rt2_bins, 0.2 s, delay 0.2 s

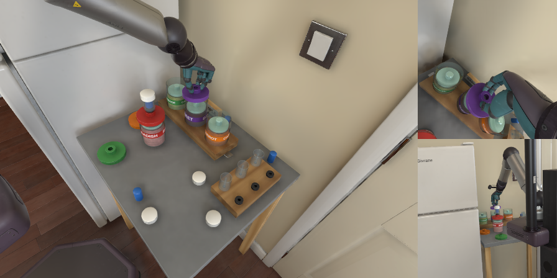R 678 -103 182, 0 0 -100, 100 -7 0, 22, tips 15 29 124, 23 67 125, 5 65 125, -10 43 56, -22 41 51. Camera 171 -468 630, 58 34 -74, 57 -82 7

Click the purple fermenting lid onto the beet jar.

0 128 128 128 128 128 128 235 128 128 128 128 128 128 128 128 128 128 128 128 128 128 128
